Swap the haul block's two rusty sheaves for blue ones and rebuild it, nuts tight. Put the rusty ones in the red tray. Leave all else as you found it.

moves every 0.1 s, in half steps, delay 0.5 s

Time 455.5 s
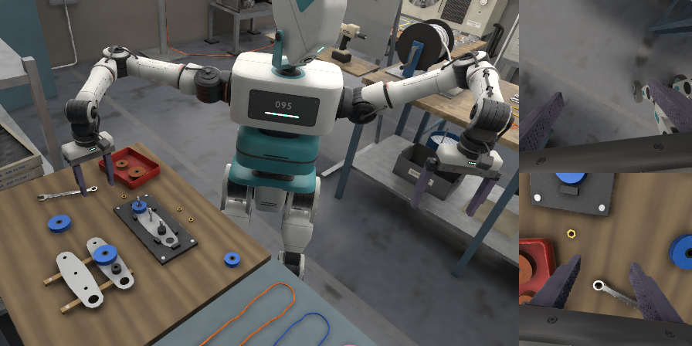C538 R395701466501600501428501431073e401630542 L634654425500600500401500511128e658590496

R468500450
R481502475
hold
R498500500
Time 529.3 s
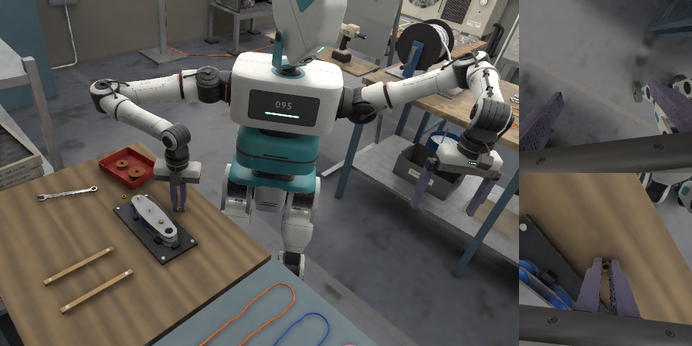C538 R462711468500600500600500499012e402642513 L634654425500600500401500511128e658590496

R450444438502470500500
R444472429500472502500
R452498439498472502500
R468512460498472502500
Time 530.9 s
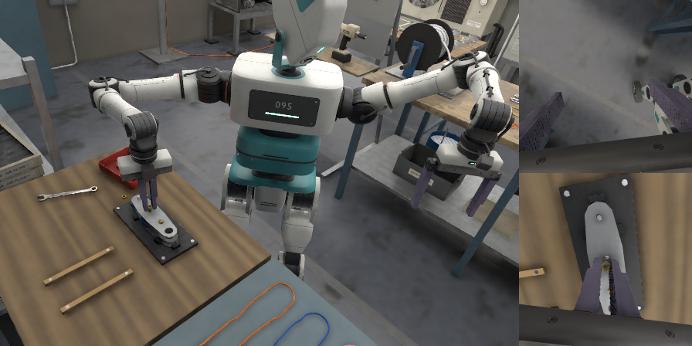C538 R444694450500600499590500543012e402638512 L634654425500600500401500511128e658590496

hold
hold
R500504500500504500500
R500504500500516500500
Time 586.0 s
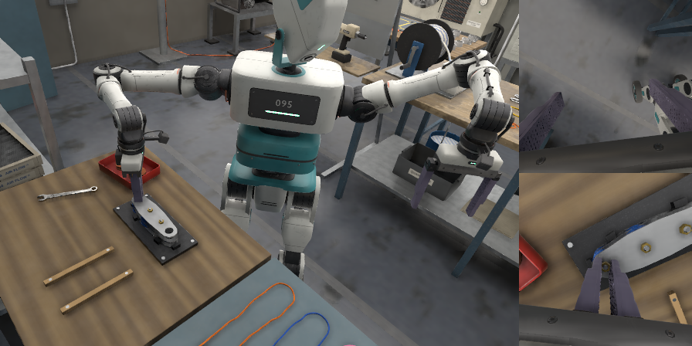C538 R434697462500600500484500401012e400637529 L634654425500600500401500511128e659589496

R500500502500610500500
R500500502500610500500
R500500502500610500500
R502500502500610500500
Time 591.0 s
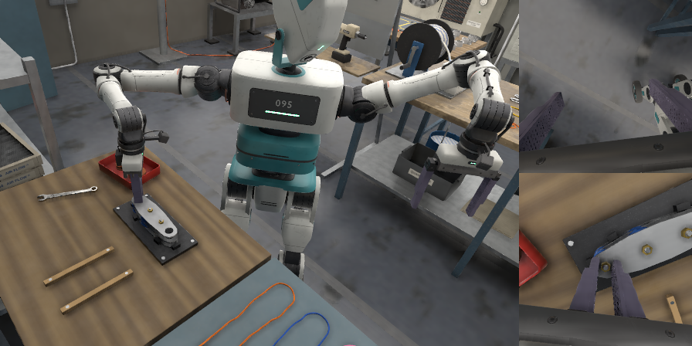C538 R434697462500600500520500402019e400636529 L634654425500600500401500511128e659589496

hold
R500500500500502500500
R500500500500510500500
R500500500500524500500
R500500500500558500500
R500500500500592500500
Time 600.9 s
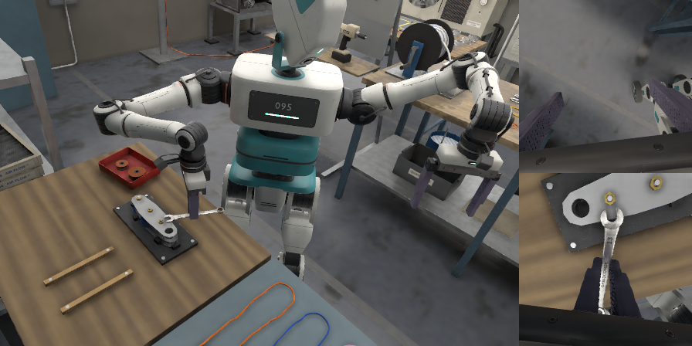C538 R475698449500600500469500595013e413645488 L634654425500600500401500511128e658590496

R480500488
R482500488
R489500494
hold
hold
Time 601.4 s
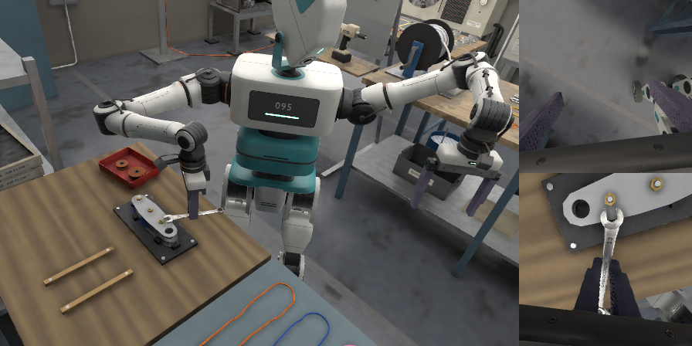C538 R474698448500600500469500595013e413645489 L634654425500600500401500511128e658590496

R502500492500514500500
R503500484500528500500
R504500480502532500500
R504498480500532500500
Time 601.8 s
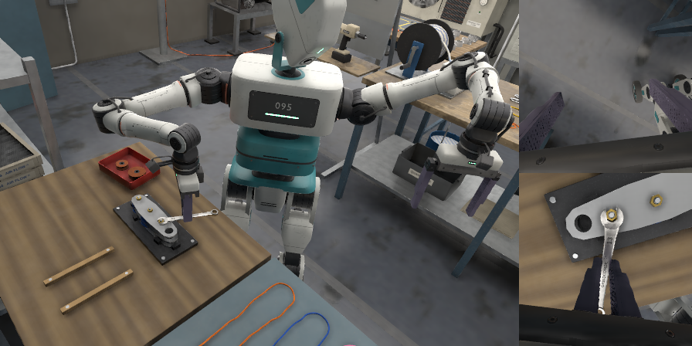C538 R471698446500600500469500595013e412645490 L634654425500600500401500511128e658590496

R502498480498534500500
R501498478498534500500
R499498477498534500500
R498498479498532500500
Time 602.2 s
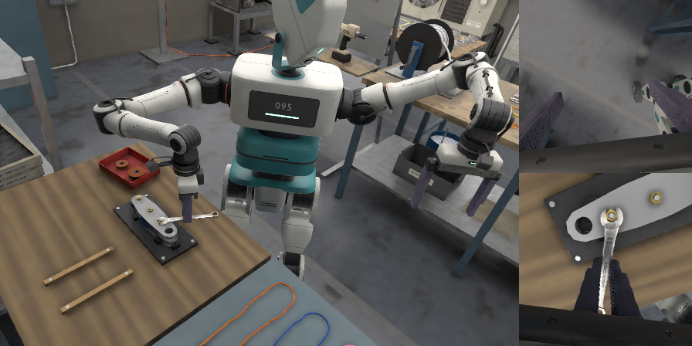C538 R472698444500600500481500598013e414646487 L634654425500600500401500511128e658590496

R497498483498526500500
R499498487498518500500
R498498491498512500500
hold
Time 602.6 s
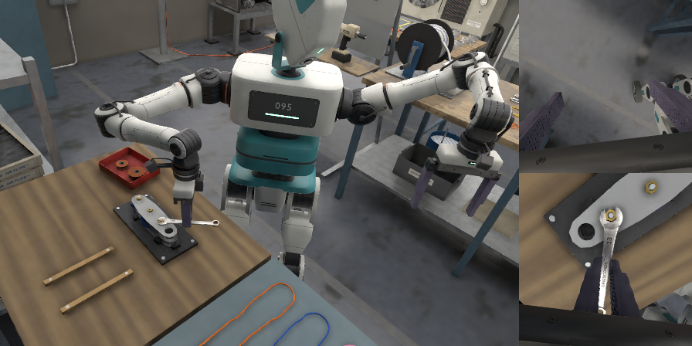C538 R472698440500600501504499600013e415646485 L634654425500600500401500511128e658590496

hold
R500498502498494500500
R501498506498488500500
R505500507
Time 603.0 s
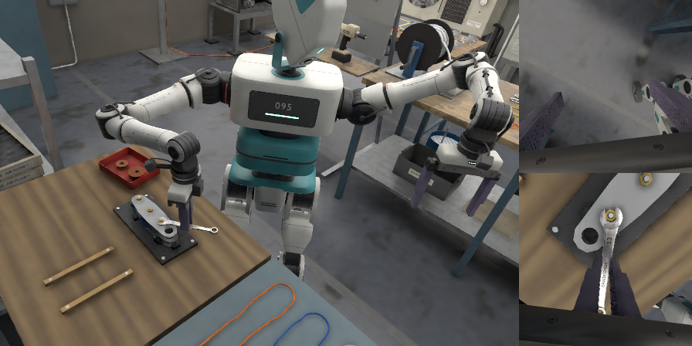C538 R472698437500600501520499598013e416646484 L634654425500600500401500511128e658590496

R511500504
R520500504
R523496505500498500500
R516480503
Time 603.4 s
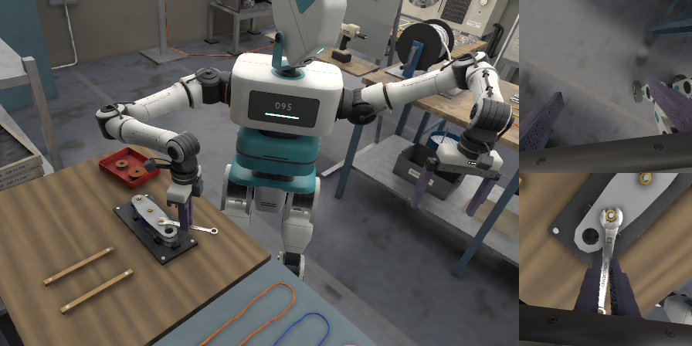C538 R472698437500600500517500598013e416646485 L634654425500600500401500511128e658590496

R506464501e502474492
R500472500e498476498
R498490500500492500500e500484498
R500500500500454500500e500486498
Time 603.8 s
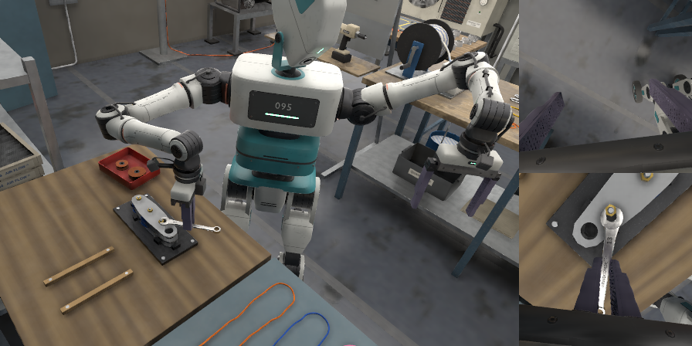C538 R476698438500600500515500599013e417646483 L634654425500600500401500511128e658590496

R500500500500412500500
R500498500500394500500
R497498503500398500500
R488492518500430500500
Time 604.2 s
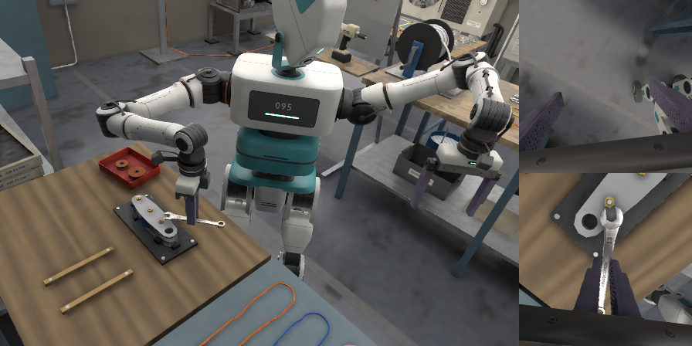C538 R476692438500600500512500599013e417642482 L634654425500600500401500511128e658590496

R474486537500464502500
R459488557500478500500
R451496569500482500500
R447500575502482500500
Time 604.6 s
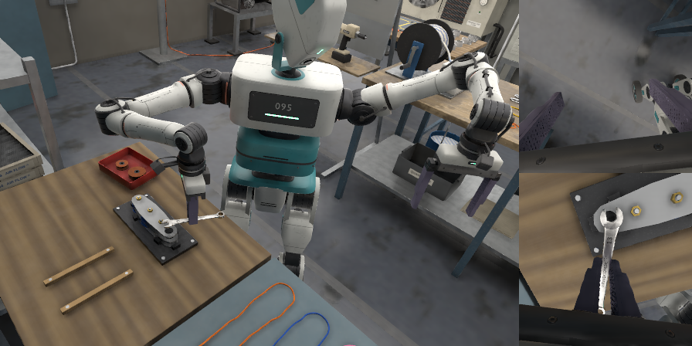C538 R476692439500600500444500583013e417641482 L634654425500600500401500511128e658591496

R448500573502482500500
R450500573502482500500
R450502571502482500500
R462514553502482500500
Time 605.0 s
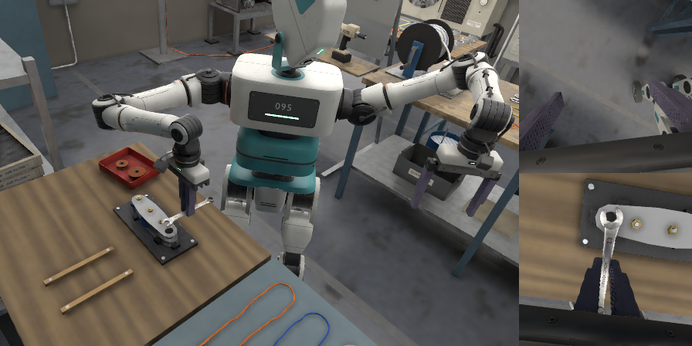C538 R470690448500600499428500569013e409640494 L634654425500600500401500511128e658591496

R476528534500484500500
R489530514500490500500
R497524503
R500516500
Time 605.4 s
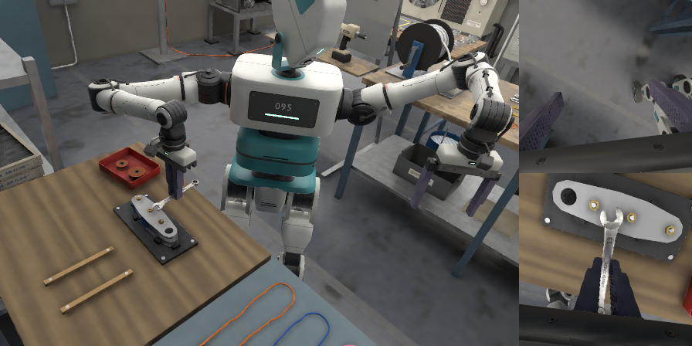C538 R459691464500600499419500559013e402638515 L634654425500600500401500511128e658591496

R500510500
hold
hold
hold
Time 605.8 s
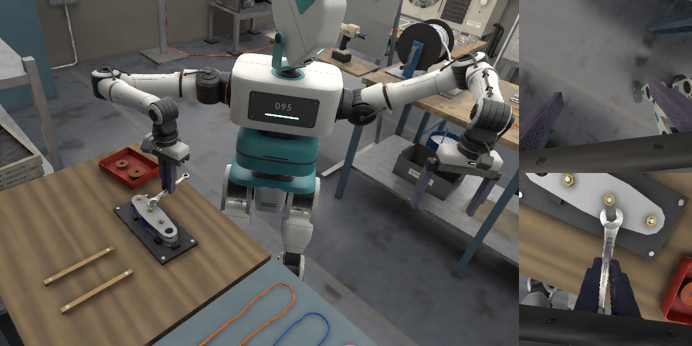C538 R454696471500600500414500550013e400637523 L634654425500600500401500511128e658591496

hold
R501498496
R500500492
R499500487
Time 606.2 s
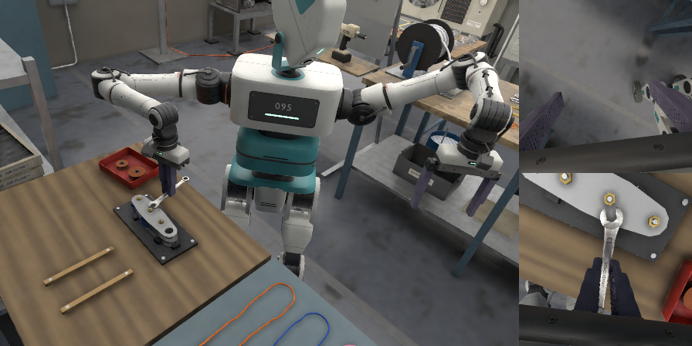C538 R454698471500600500414500551013e400637523 L634654425500600500401500511128e658591496

R497500487
R495498483
R496500481
R497500487
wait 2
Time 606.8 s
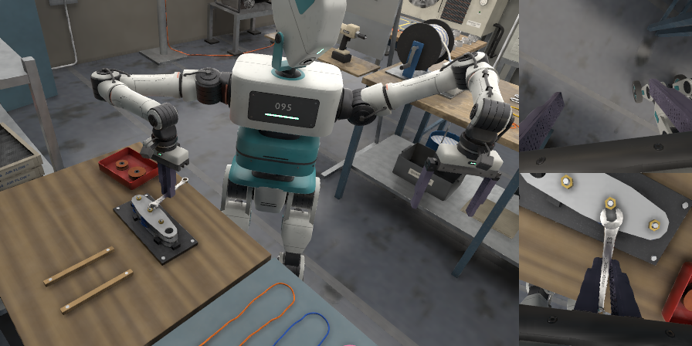C538 R454698469500600500414500551013e401638521 L634654425500600500401500511128e658591496

R507498495500514500500
R514498491500528500500e505496477
R517500487500532500500
R517500485500534500500
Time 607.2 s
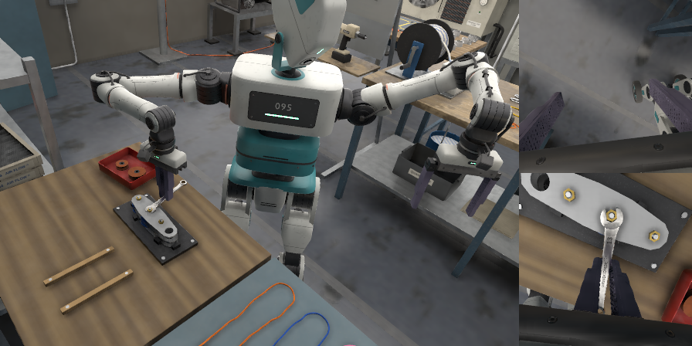C538 R453698466500600500414500551013e401638520 L634654425500600500401500511128e658591496

R518500483498536500500
R518500481498536498500
R516500481498538498500
R517500479498538498500
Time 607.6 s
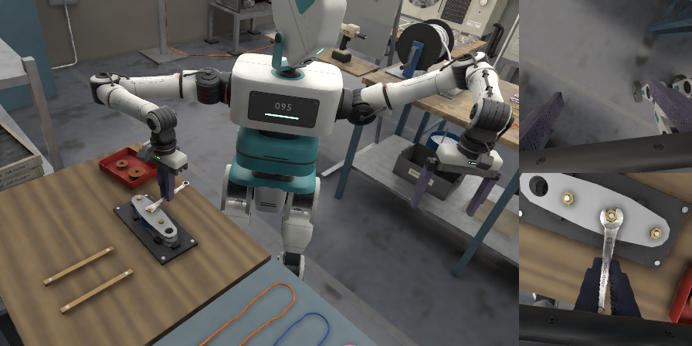C538 R455698465500600500422500563013e401638516 L634654425500600500401500511128e658590496

R512500482498530498500
R509500486498522498500
hold
hold
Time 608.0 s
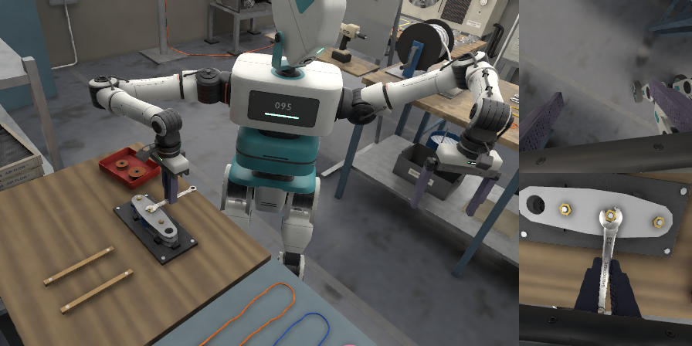C538 R458698462499600501439499580013e403639510 L634654425500600500401500511128e658590496

hold
R503500497497494497500
R497500503497480497500
R500500508497484497500
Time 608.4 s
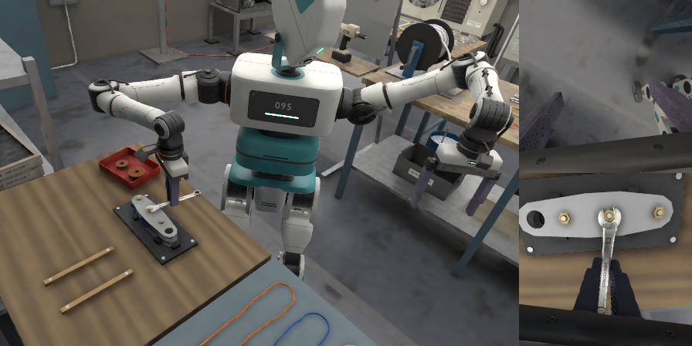C538 R459698461499600502449498586014e403640508 L634654425500600500401500511128e658590496

R504500511
R511500517
R515496517
R510478512
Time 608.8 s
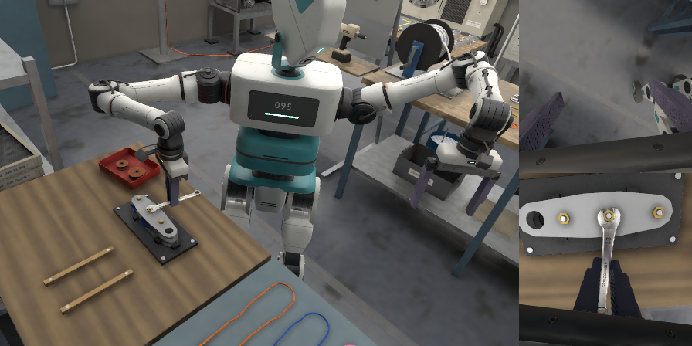C538 R459698461499600501445499583013e403640509 L634654425500600500401500511128e658590496

R503464505
R500474502
R500492500500492500500
R500500498500454500500
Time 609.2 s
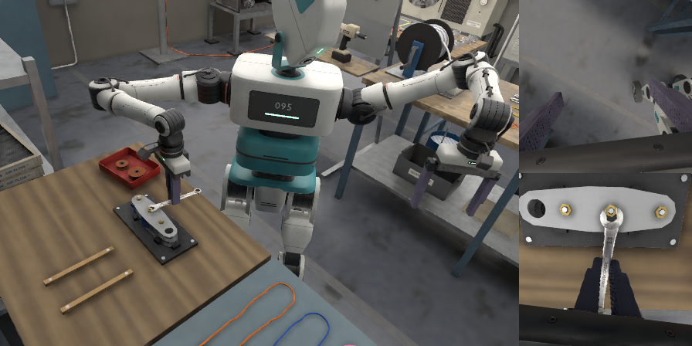C538 R461698464500600500441500581013e403640511 L634654425500600500401500511128e658590496

R500500500500412500500
R500500500500394500500
R496498501500398502500
R478490510500426502500
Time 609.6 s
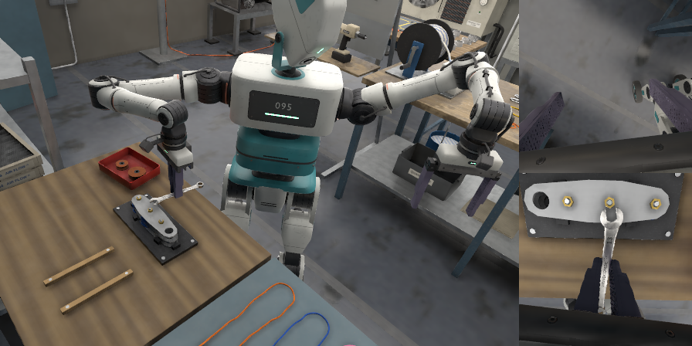C538 R461692465500600500440500580013e403638510 L634654425500600500401500511128e658590496

R455486521500456500500
R432490531500472498500
R419496536500474500500
R414498537500474502500
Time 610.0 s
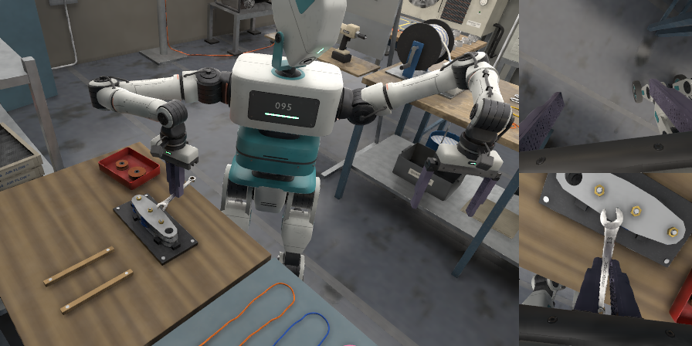C538 R461692465500600500402500519013e403639510 L634654425500600500401500511128e658590496

R414500539502474502500
R412500539502474500500
R414502537500474500500e519480586
R435514529500472502500e516490561
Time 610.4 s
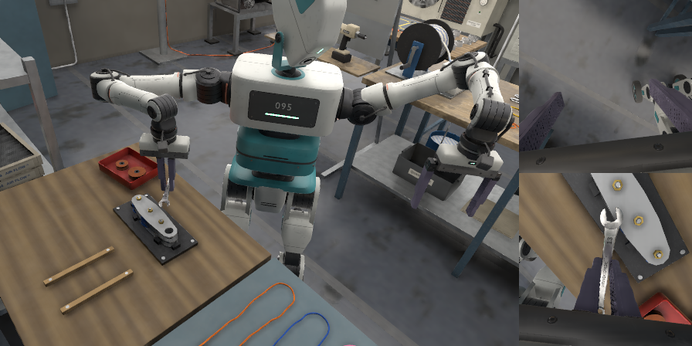C538 R450690470501600500400501495013e400635529 L634654425500600500401500511128e658590496

R459528518500474502500e511496537
R480530506500484502500
R496524501
R500514500
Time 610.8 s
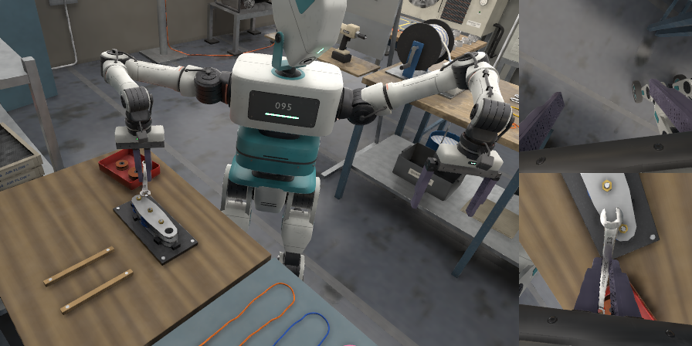C538 R430690478501600500403501475013e403629550 L634654425500600500401500511128e658591496

R502508500
R500504500
hold
hold
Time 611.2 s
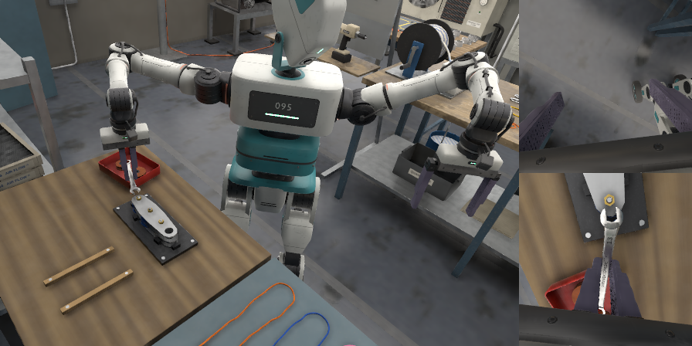C538 R423696482500600500408500461013e404628555 L634654425500600500401500511128e658590496

hold
R508500493
R514500484
R516500483
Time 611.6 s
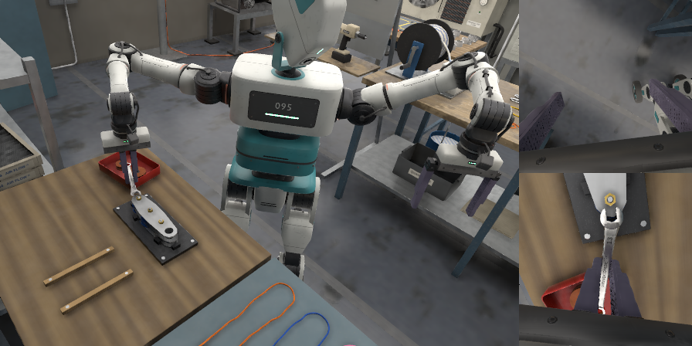C538 R423698482500600500408500461013e404628555 L634654425500600500401500511128e658590496

R515498485
R510498490
hold
hold
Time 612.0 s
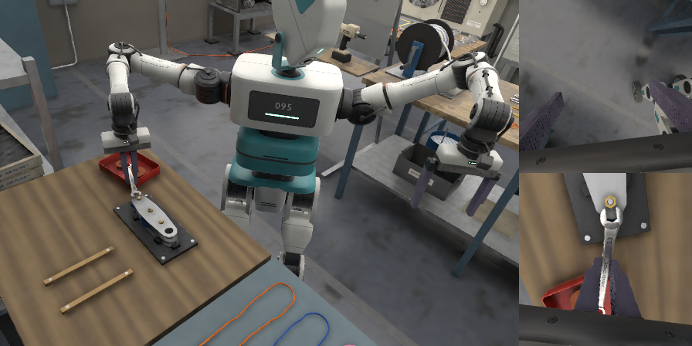C538 R424698480499600500408499461013e404629553 L634654425500600500401500511128e658590496

R510500502500514498500
R517500506500528498500
R521500507500532500500
R523498505500536498500
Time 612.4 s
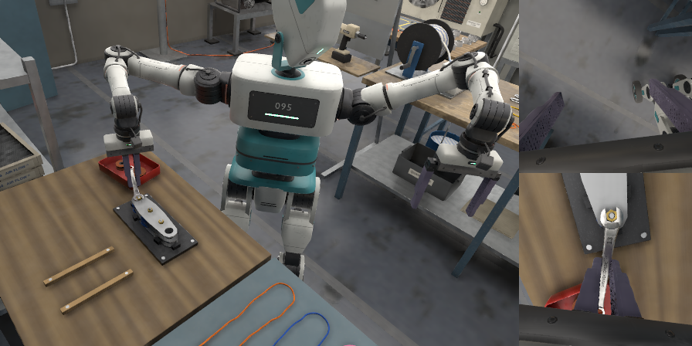C538 R426698478499600500408499462013e403629550 L634654425500600500401500511128e658590496

R524498503500536498500
R526498503500536498500
R528498502500538498500
R529498500500538498500
